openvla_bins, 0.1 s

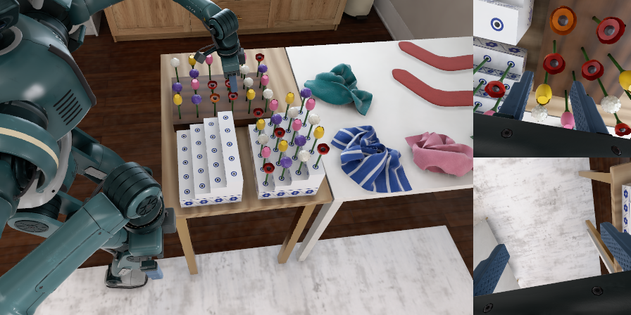R -151 161 641, -3 56 83, -12 -83 55, 110. L -11 -236 1059, 11 54 83, -13 -82 55, 45. Base. Camera 945, 3 -56 -83

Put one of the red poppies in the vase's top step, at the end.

128 128 128 128 128 128 255 127 135 137 128 128 128 105 128 128 128
